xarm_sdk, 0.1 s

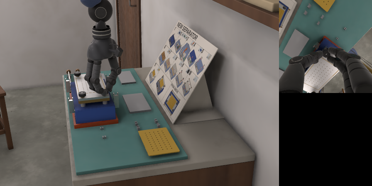R 664 -76 135, -1 0 -100, -81 -58 0, 13, tips 0 -19 176, 15 17 178, -15 16 178. Base. Camera 577 -1286 650, 15 90 -41, 98 -18 -2
arm.set_servo_cartesian([663.7, -75.9, 134.7, 179.7, 0.2, -54.2])
arm.set_gripper_position(72)
arm.move_thumb(0.0, -18.9, 176.1)
arm.move_index(15.2, 17.1, 177.9)
arm.move_middle(-15.2, 15.8, 177.6)
base.move(0.0, 0.0, 0.0)

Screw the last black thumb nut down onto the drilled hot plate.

arm.set_servo_cartesian([664.0, -78.3, 134.4, 179.6, -0.2, -79.7])
arm.set_gripper_position(0)
arm.move_thumb(0.0, -12.6, 174.0)
arm.move_index(15.2, 12.0, 176.1)
arm.move_middle(-15.2, 10.0, 175.4)
